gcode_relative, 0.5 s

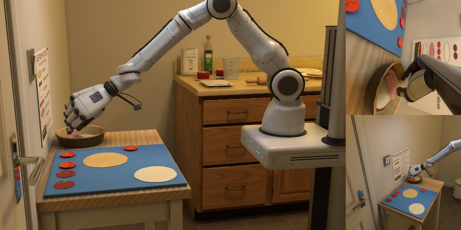R 817 -135 58, 54 -46 -70, 62 78 -4, 13, tips 21 42 177, 22 91 178, 9 62 105, -14 57 94, -30 55 85. Base. Camera 630 1332 451, -12 -97 -23, -99 13 -1

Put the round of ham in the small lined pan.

G91 G1 X11.3 Y-7.8 Z-3.1 A4.5 B2.6 C0.1 S39.2
M100 (thumb) 0.0 -16.6 0.7
M100 (index) -0.2 16.6 0.1
